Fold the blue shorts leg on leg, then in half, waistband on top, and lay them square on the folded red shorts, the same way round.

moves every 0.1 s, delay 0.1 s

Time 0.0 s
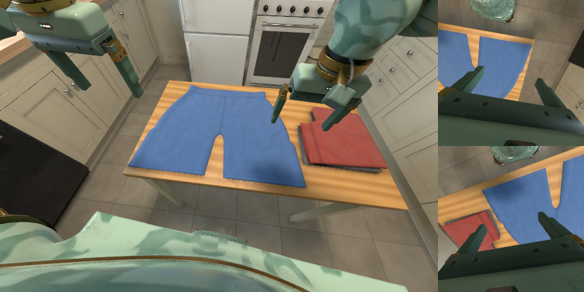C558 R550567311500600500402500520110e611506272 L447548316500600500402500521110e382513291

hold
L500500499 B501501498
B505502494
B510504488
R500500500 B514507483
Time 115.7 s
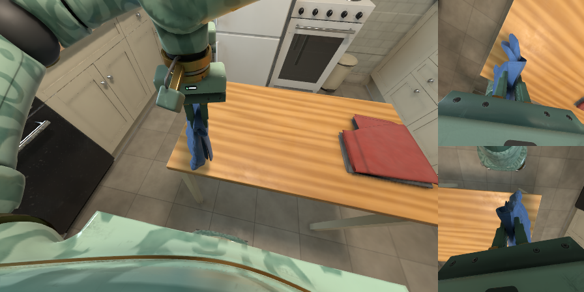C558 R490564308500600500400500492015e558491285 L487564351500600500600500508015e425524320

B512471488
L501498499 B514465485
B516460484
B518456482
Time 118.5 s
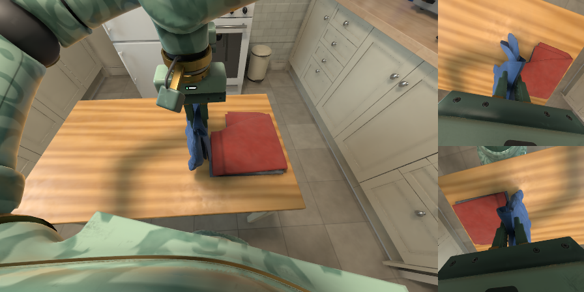C558 R490564308500600500400500492015e557491285 L487564351500600500600500508015e423524320

hold
hold
hold
hold
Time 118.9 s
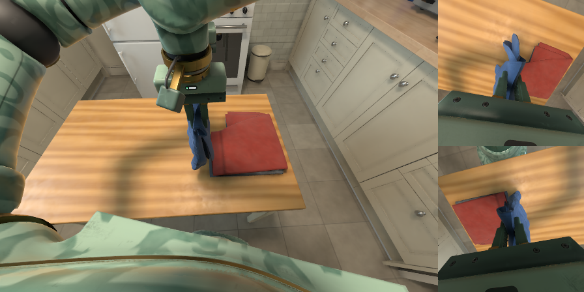C558 R490564308500600500400500492015e557491285 L487564351500600500600500508015e423524320

hold
hold
hold
hold
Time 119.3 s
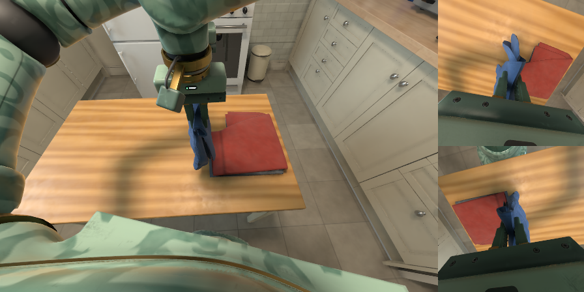C558 R490564308500600500400500492015e557491285 L487564351500600500600500508015e423524320

hold
hold
hold
hold
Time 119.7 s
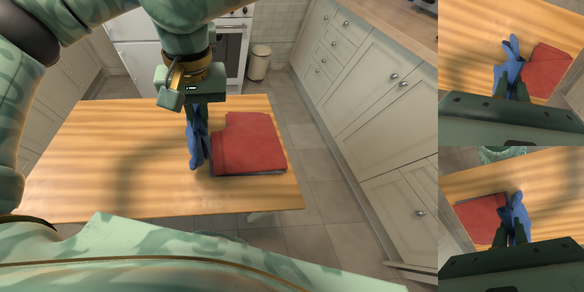C558 R490564308500600500400500492015e557491285 L487564351500600500600500508015e423524320

R504505499 L503505499500500500500
R508511499500499500500 L506511499500499500500
R510514499 L508513500
R510513499 L508512500500499500500
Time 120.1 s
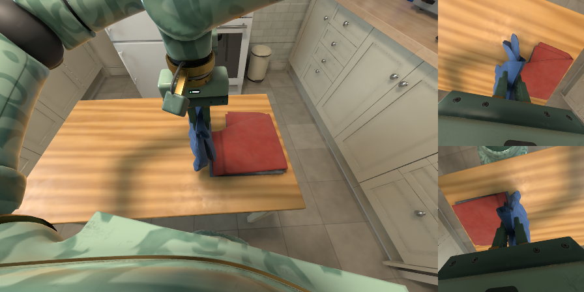C558 R492567308500600500400500491015e559492286 L488568351500600500600500509015e424526320

R510511499500499500500 L508511499
R511510499 L509510499501499500500
R513509499 L511509500
R514509499 L513508500
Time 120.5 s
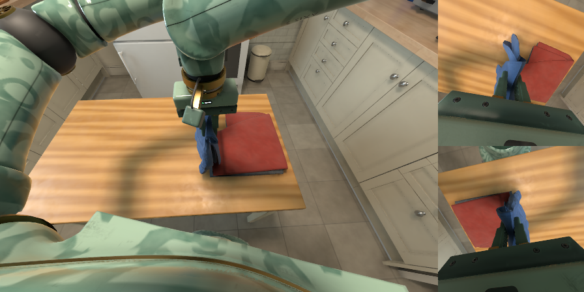C558 R497573308500600500401500490015e563494287 L492573351500600500599500511015e428529321

R514508500 L513507500
R514507499 L514507500
R515507500 L515507500
R515507500 L516507500
